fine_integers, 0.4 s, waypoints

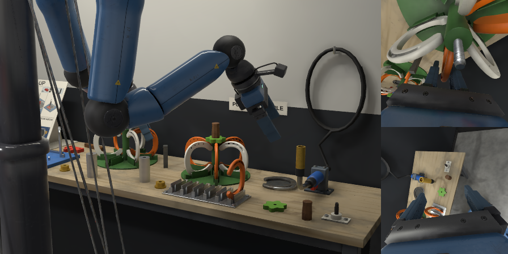R 419 -301 270, 55 -14 -83, -68 -66 -34, 94. L 549 425 95, 32 -27 -91, 65 76 0, 28. Base. Camera -567 -1189 544, 62 76 -21, 77 -63 -1
41864,-30137,27049,-26164,12465,-8793,9400,54890,42548,9518,9397,25640,-2100,2823,0,0,0

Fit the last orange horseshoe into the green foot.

41861,-30144,27057,-26162,12464,-8794,9400,53190,43448,14333,8663,25837,-686,2823,-1,-4,0
